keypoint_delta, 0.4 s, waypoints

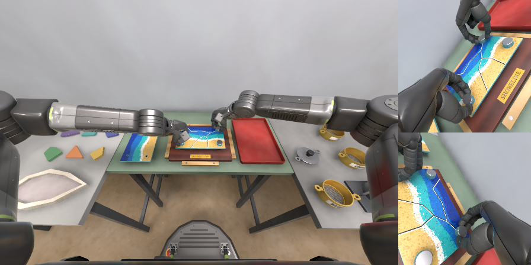R 93 463 441, 1 100 -1, -53 1 85, 18, tips 16 30 124, 24 64 125, 6 62 125, -10 41 57, -21 41 51. L -80 461 360, 0 100 0, -43 0 -90, 17, tips 14 -30 124, 24 -62 125, 6 -61 125, -10 -42 57, -22 -40 52. Base. Head 0 46. Camera 529, 0 75 67, 100 0 0

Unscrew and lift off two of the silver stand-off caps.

R500499499499501525497500480t500516495i499493498m500492497r499502499l500500500 L502500499517500513479500490t503485496i499507498m500507497r500500500l500500500 B500500500
